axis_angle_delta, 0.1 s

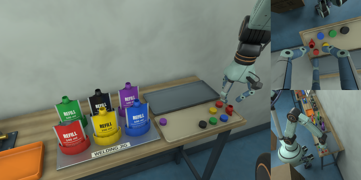R 215 -303 89, 1 1 -100, 90 43 1, 40, tips 0 -28 146, 24 14 146, -24 14 146. Camera 33 278 523, 63 -48 -61, -63 -78 -4

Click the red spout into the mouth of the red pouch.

position: -1.0 -1.1 -1.8; rotation: -0.14 0.13 0.98 3.9; gripper: 4.0; thumb: 0.0 0.0 0.0; index: 0.0 0.0 -0.1; middle: 0.0 0.0 0.0
